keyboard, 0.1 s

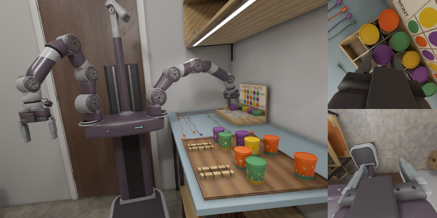R -540 217 677, 0 100 0, -99 0 -17, 94. L 492 260 1224, 27 91 31, 76 0 -65, 54. Base. Camera 347, -2 20 98, 100 8 0

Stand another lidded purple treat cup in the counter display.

L> f3 w1 x3
